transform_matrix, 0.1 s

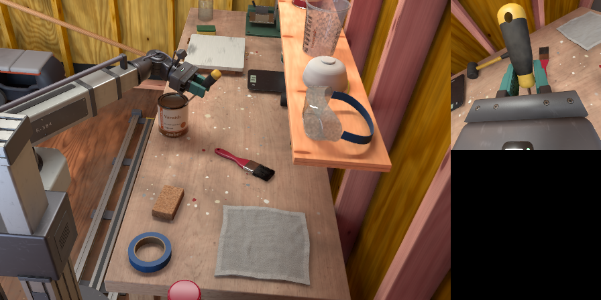R 423 -479 217, -34 -91 -25, -92 37 -8, 29. Camera -777 -575 957, 77 1 -64, 6 -100 6
matrix: -0.164 -0.924 -0.344 0.423 -0.203 0.373 -0.905 -0.479 0.965 -0.079 -0.249 0.217; gripper: 0.029

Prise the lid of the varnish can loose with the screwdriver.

matrix: -0.185 -0.921 -0.344 0.419 -0.230 0.381 -0.896 -0.486 0.955 -0.087 -0.283 0.211; gripper: 0.027
